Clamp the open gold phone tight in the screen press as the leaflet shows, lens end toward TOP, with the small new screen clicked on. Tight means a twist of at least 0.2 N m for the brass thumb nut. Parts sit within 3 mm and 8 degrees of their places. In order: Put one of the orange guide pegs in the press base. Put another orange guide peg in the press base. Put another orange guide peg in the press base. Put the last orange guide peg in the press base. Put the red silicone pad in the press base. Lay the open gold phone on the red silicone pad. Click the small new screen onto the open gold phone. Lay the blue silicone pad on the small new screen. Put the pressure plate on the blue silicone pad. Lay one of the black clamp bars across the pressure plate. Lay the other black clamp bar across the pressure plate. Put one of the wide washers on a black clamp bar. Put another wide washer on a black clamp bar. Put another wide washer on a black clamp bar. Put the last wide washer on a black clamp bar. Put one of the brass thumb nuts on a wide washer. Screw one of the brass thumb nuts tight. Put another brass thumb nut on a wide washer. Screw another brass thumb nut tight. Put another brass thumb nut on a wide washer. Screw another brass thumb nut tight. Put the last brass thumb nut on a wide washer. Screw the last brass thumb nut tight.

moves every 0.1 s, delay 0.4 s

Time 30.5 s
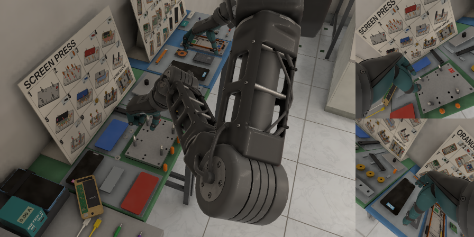C547 R527679504500600500402500521096t515488623i521606624m504606625r487607622e636600501 L481674402500600500594500465017t515476624i515430625m506457575r490460566e526599308

R515500523e489500438
R521500533e492498465
R526501540e497498488
R525500538e500499500
R515500524e501500503
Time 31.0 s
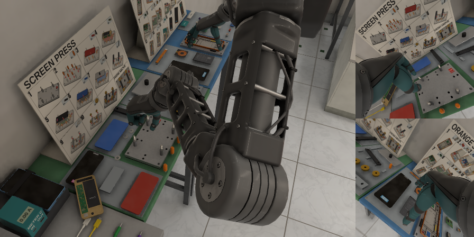C547 R532679511500600499402500521096t515488623i521606624m504606625r487607622e637598486 L481674402500600500594500465017t515476624i515430625m506457575r490460566e525599308

R505500509
hold
hold
R500500500 L518511496500497500500t500499500
L535523491500493500500t500491498i500508498m500500499r500499499
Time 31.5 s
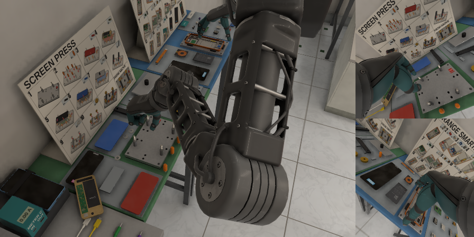C547 R542679528499600500402500521096t515488623i521606624m504606625r487607622e635597478 L482674402500600500594500465017t515476624i515430625m506457575r490460566e526599308

L546530488500491500500t500498500i500502500r500499500
L541528489500492500500t501489498i501510498m500500498r500500499
L529519492500494500500t500503501i500497501m500500501r500500501
L516510495i499498501m500500501
L506504498499499500500
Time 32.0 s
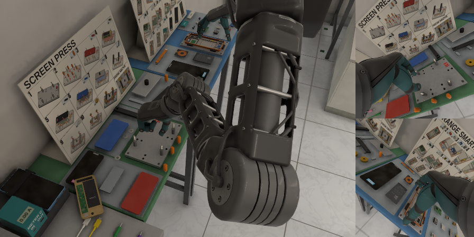C547 R542679527500600500402500521096t515488623i521606624m504606625r487607622e635597478 L491680399500600500596500471011t515472624i516434625m506457574r490460565e529600308

hold
hold
L500500500
hold
hold
